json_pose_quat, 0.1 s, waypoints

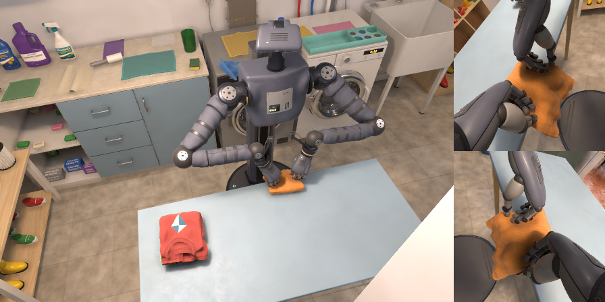R 302 -97 25, -31 -4 -95, 73 64 -26, 6, tips 15 36 124, 21 57 125, 4 56 125, -12 58 121, -28 61 110. L 306 24 25, -30 5 -95, -68 68 26, 6, tips 15 -36 124, 21 -57 125, 4 -56 124, -12 -58 121, -28 -60 110. Base. Camera 1121 -456 1237, -65 13 -75, 26 96 -6
{"right": {"position": [0.302, -0.097, 0.025], "rotation": [0.133, -0.418, -0.895, 0.083], "gripper": 0.006, "thumb": [0.015, 0.036, 0.124], "index": [0.021, 0.057, 0.125], "middle": [0.004, 0.056, 0.125], "ring": [-0.012, 0.058, 0.121], "little": [-0.028, 0.061, 0.110]}, "left": {"position": [0.306, 0.024, 0.025], "rotation": [0.131, 0.389, -0.908, -0.085], "gripper": 0.006, "thumb": [0.015, -0.036, 0.124], "index": [0.021, -0.057, 0.125], "middle": [0.004, -0.056, 0.124], "ring": [-0.012, -0.058, 0.121], "little": [-0.028, -0.060, 0.110]}, "base": [0.000, 0.000, 0.000]}

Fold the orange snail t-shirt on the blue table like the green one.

{"right": {"position": [0.312, -0.098, 0.023], "rotation": [0.128, -0.421, -0.895, 0.078], "gripper": 0.009, "thumb": [0.016, 0.035, 0.124], "index": [0.021, 0.058, 0.126], "middle": [0.004, 0.061, 0.127], "ring": [-0.012, 0.059, 0.122]}, "left": {"position": [0.314, 0.024, 0.024], "rotation": [0.124, 0.392, -0.908, -0.082], "gripper": 0.009, "thumb": [0.015, -0.036, 0.125], "index": [0.021, -0.058, 0.126], "middle": [0.003, -0.061, 0.126], "ring": [-0.012, -0.059, 0.122], "little": [-0.028, -0.060, 0.109]}}
